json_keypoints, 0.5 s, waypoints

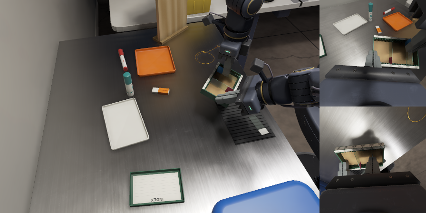R 426 -209 129, 1 -1 -100, -58 -82 0, 0. L 469 -113 105, 66 -46 -59, -58 -82 -1, 2. Camera 675 341 627, -4 -65 -76, -99 11 -4
{"right": {"points": [424.8, -207.7, 249.2, 432.0, -201.0, 129.2, 420.4, -217.3, 129.2]}, "left": {"points": [389.5, -57.0, 175.0, 462.8, -121.6, 104.5, 475.5, -103.5, 104.6]}}

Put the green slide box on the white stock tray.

{"right": {"points": [427.1, -209.5, 238.7, 434.5, -202.6, 118.7, 422.8, -219.1, 118.7]}, "left": {"points": [389.2, -57.5, 175.3, 463.3, -121.1, 104.8, 474.7, -104.7, 104.9]}}
